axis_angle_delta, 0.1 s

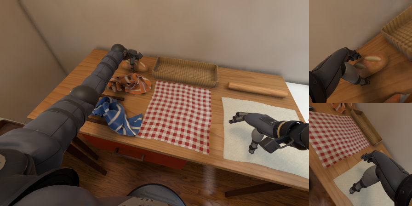R 406 -234 953, 0 0 -100, 90 44 0, 96, tips 15 -12 123, 21 106 124, 4 106 125, -13 107 122, -28 104 102. L 800 332 879, 21 0 -98, -98 -2 -21, 79, tips 15 -3 126, 21 -96 126, 4 -98 125, -12 -99 122, -28 -99 105. Base. Head 15 52. Camera 123 19 1408, 60 16 -79, 26 -97 0

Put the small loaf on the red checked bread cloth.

right position: 0.0 0.0 0.0; thumb: 0.0 0.0 0.0; index: 0.0 0.0 0.0; middle: 0.0 0.0 0.0; ring: 0.0 0.0 0.0; little: 0.0 0.0 0.0
left position: 0.0 0.0 -0.5; rotation: 0.43 -0.88 0.19 0.1; gripper: 8.8; thumb: 0.0 0.7 -0.1; index: 0.0 -0.3 -0.1; middle: 0.0 0.0 0.0; ring: 0.0 0.0 0.0; little: 0.0 -0.1 0.0
base: 0.0 0.0 0.0
